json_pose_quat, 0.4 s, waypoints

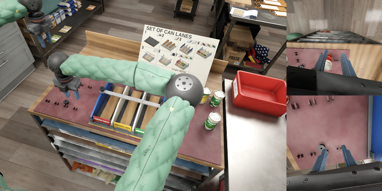R 546 255 77, 3 0 -100, 27 -96 0, 40. L 689 535 195, 0 0 -100, 100 4 0, 36. Camera 190 -282 756, 60 27 -75, 48 -87 7
{"right": {"position": [0.546, 0.255, 0.077], "rotation": [0.000, 0.991, 0.135, 0.014], "gripper": 0.040}, "left": {"position": [0.689, 0.535, 0.195], "rotation": [0.001, -0.693, -0.721, 0.000], "gripper": 0.036}}

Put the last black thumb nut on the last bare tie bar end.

{"right": {"position": [0.528, 0.300, 0.052], "rotation": [-0.001, 0.988, 0.152, -0.001]}, "left": {"position": [0.689, 0.534, 0.195]}}
